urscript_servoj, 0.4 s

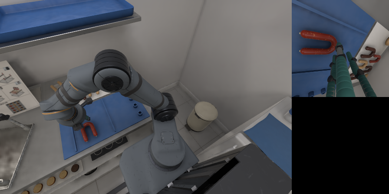R joints 27 -98 29 100 -42 54 -79, 429 291 61, 36 3 -93, 40 90 18, 38. Torso joints 703. Base. Camera 4 132 668, 51 -30 -81, -50 -87 0
servoj([0.4634, -1.7051, 0.5058, 1.7413, -0.7307, 0.9367, -1.3718])
rq_move(180)
set_torso([0.703])
set_base([0.000, 0.000, 0.0000])

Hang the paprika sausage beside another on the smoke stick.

servoj([0.4243, -1.6566, 0.5279, 1.6907, -0.7130, 1.0028, -1.3668])
